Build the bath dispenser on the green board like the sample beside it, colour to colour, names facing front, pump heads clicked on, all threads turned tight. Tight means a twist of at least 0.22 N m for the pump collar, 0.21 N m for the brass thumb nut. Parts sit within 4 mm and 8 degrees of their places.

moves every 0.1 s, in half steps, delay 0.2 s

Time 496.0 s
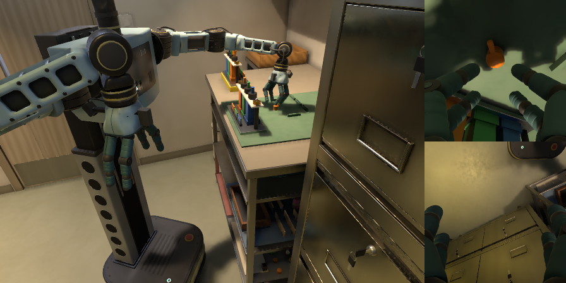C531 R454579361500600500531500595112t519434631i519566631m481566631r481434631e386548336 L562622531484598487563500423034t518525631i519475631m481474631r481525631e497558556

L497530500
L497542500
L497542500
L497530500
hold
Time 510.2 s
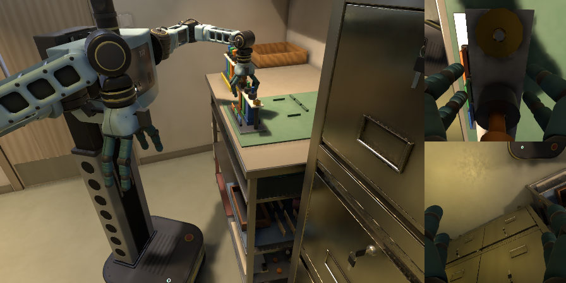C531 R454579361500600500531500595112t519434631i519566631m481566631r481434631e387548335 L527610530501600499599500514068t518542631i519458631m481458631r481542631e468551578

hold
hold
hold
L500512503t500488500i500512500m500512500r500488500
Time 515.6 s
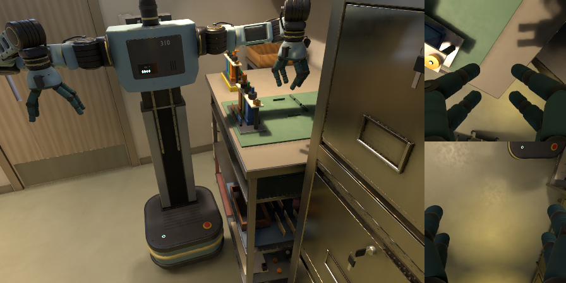C531 R376579431500600500597500526112t519434631i519566631m481566631r481434631e317548474 L558578463500600500568500427033t518525631i519476631m481475631r481525631e565549534

L590542576501400496500
L600548583501390496500
L603550586501384496500
L606550586500382494500e473490563
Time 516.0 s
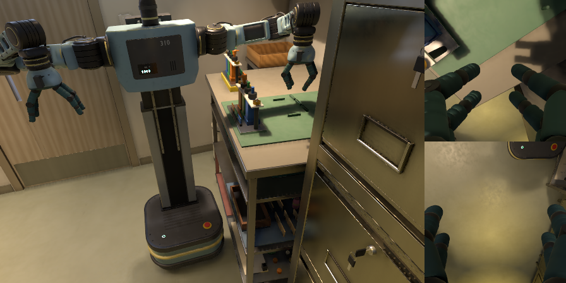C531 R376579432500600500597500526112t519434631i519566631m481566631r481434631e317548474 L570584472501600500593499464033t518525631i519476631m481475631r481525631e563548544

L606550586500382492500e475494551
L605550587500382492500
L605550587500382492500
L605550587498382493500
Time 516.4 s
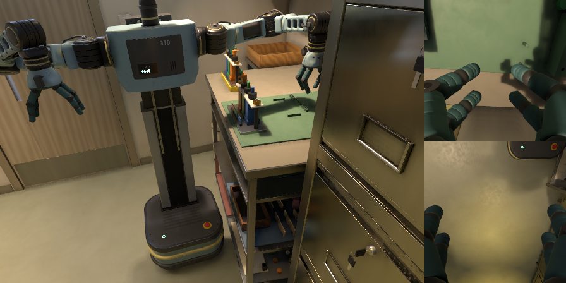C531 R376579432500600500597500526112t519434631i519566631m481566631r481434631e317548474 L588592486502600502595497530033t518525631i519476631m481475631r481525631e559545555

L606550586497382492500
L606550586496382490500e497504506
L606550586497382489500
L605550585497382489500
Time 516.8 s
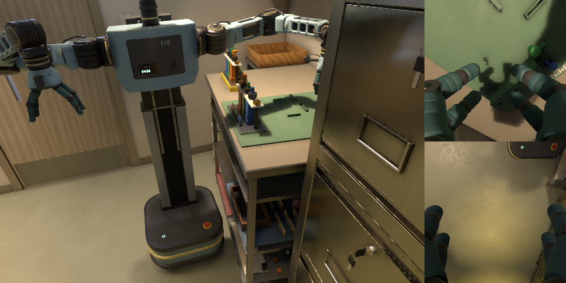C531 R376579432500600500597500526112t519434631i519566631m481566631r481434631e317548474 L605601500504600503555495583033t518525631i519476631m481475631r481525631e556544559

L605552585496384490500
L602554582494388489500
L589560572494400489500
L572564558496418490500
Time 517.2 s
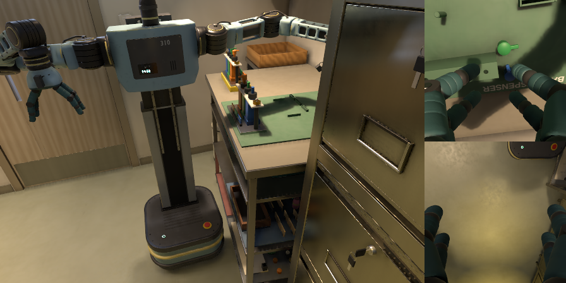C531 R376579432500600500597500526112t519434631i519566631m481566631r481434631e317548474 L623610514506600505491496599033t518525631i519476631m481475631r481525631e558545557

L546558539498446493500
L526546519499470496500
L509528506
hold
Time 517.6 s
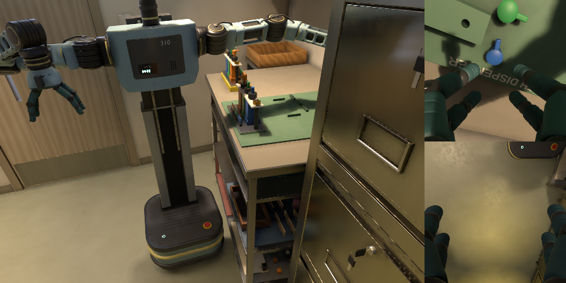C531 R376579432500600500597500526112t519434631i519566631m481566631r481434631e317548474 L634620524508600506448499586033t518525631i519476631m481475631r481525631e561548550

hold
L497500500
hold
hold
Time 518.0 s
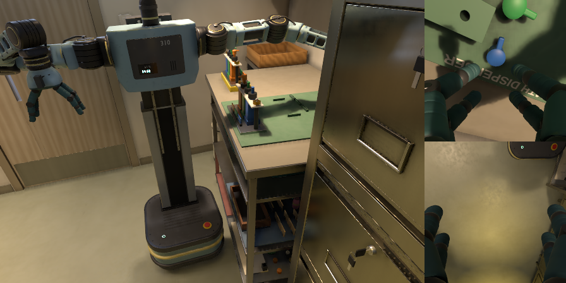C531 R376579432500600500597500526112t519434631i519566631m481566631r481434631e317548474 L635623524508600506446500584033t518525631i519476631m481475631r481525631e562549549

hold
hold
L497496500
hold
L497498500
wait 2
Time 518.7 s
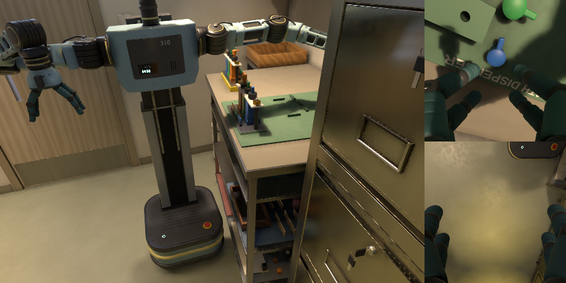C531 R376579432500600500597500526112t519434631i519566631m481566631r481434631e317548474 L635623524508600506446500584033t518525631i519476631m481475631r481525631e562549549

L496514501
L496528501
L494540503501500499500
L496542501
L496530501
hold
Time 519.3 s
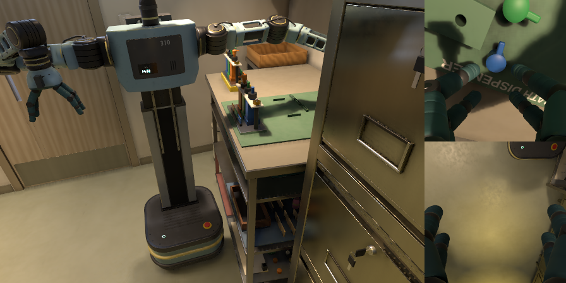C531 R376579432500600500597500526112t519434631i519566631m481566631r481434631e317548474 L635626524508599506446500584033t518525631i519476631m481475631r481525631e562549548

hold
hold
L499498501
hold
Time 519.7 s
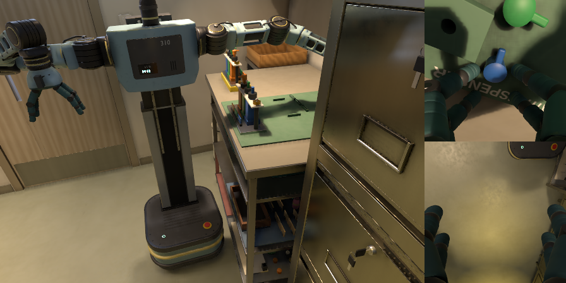C531 R376579432500600500597500526112t519434631i519566631m481566631r481434631e317548474 L634630524509599506446499584033t518525631i519476631m481475631r481525631e562550547

hold
Lt500488500i500511500m500511500r500489500
Lt500495499i500506499m500507499r500493499
Lt500496500i500503500m500504500r500496500
Lt500495500i500504500m500505500r500495500
Lt500495500
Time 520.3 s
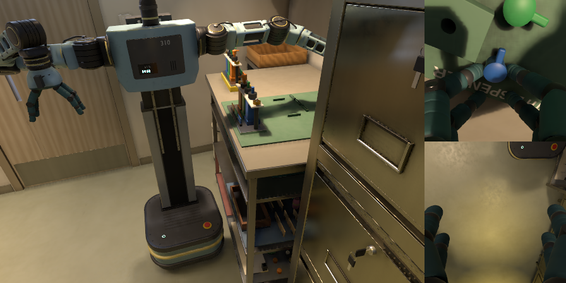C531 R376579432500600500597500526112t519434631i519566631m481566631r481434631e317548474 L635631524509599506446499584021t518519631i519481631m481482631r481519631e562550547

hold
Lt500495498i500507498m500506498r500494498
Lt500489495i500517493m500515493r500485493
Lt500483492i500526487m500522488r500478488
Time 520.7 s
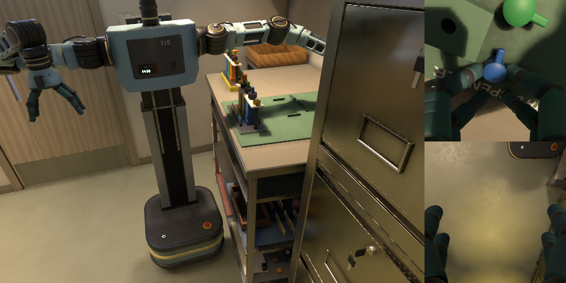C531 R376579432500600500597500526112t519434631i519566631m481566631r481434631e317548474 L634630524509599506446499584019t518517632i519481631m481485631r481515631e562550547

Lt500485493i500525488m500518490r500483491
L499496501t500484493i500526488m500514493r500486493
L499490501t500483493i500527487m500515492r500485493
L499474501r500485492
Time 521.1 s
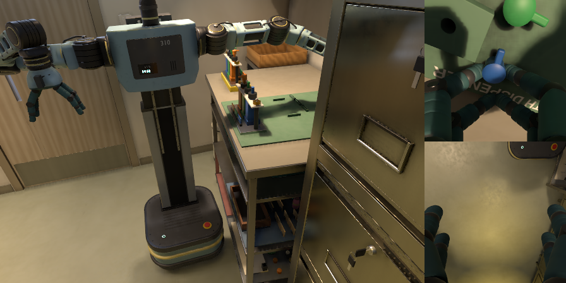C531 R376579432500600500597500526112t519434631i519566631m481566631r481434631e317548474 L635631524509599506446499584015t518514630i519483631m481495627r481506627e562550547

L497452500
L497428494e493494521
L495410485500502500500
L492408462500508500500t500484494i500526488r500486493
